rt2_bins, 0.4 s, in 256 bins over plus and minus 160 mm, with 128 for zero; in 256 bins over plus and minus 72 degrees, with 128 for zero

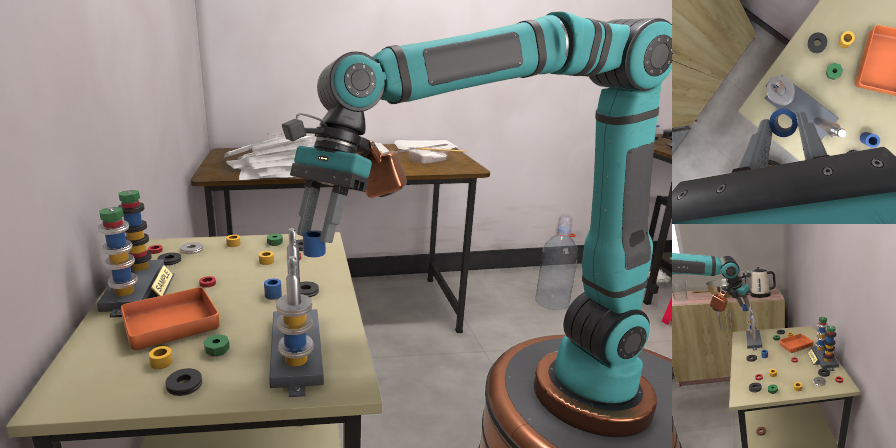R 702 295 211, 23 33 -92, 82 -58 0, 33. Camera 668 1002 489, 1 -94 -35, -100 0 -1

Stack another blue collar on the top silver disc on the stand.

0 144 154 142 128 128 134 201
